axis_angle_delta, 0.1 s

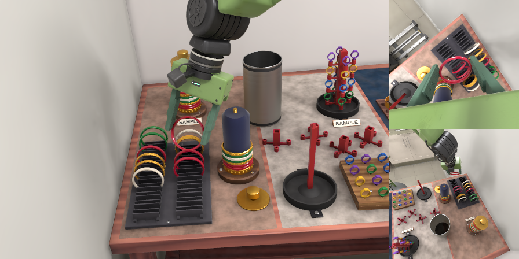R 954 86 1028, 14 35 -93, 94 24 23, 68. Base. Camera 464 584 1515, 56 -60 -57, -77 -63 -10

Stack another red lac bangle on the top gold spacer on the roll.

position: -0.3 -1.5 1.6; rotation: 0.89 0.10 -0.45 9.9; gripper: 6.5
base: 0.0 0.0 0.0
